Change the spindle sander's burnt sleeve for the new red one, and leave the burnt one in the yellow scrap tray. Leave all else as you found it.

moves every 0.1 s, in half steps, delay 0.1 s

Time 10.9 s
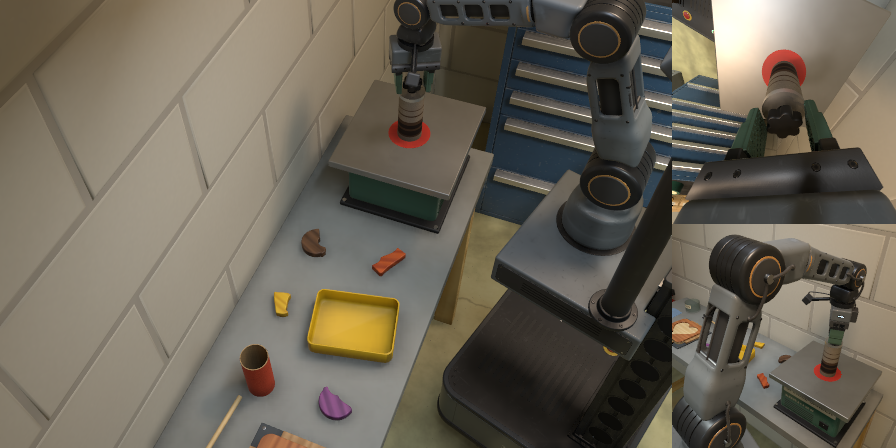C552 R538745535501600499400501504048e609677493

R500500500500604500500
R500500500500604500500
R500500500500606500500
R500500500500606500500
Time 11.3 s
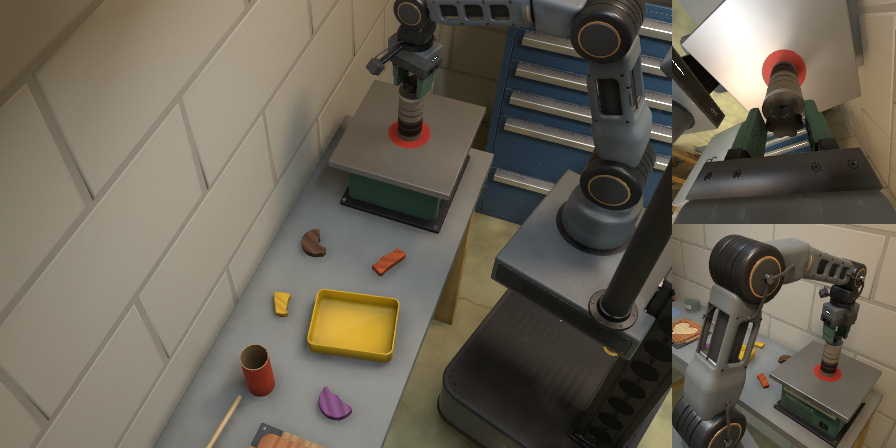C552 R538745535501600499433501574048e609677493

R500500500500582500500
R500500500500538500500
hold
hold
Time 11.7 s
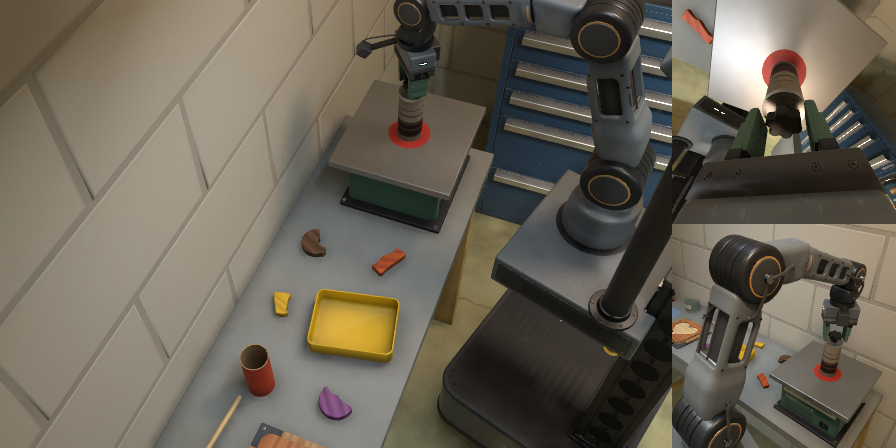C552 R537745535501600499475501597048e609677493

R500498500500500500460
R500498500500500500460
R500500500500500500460
hold
R500500500500500500460
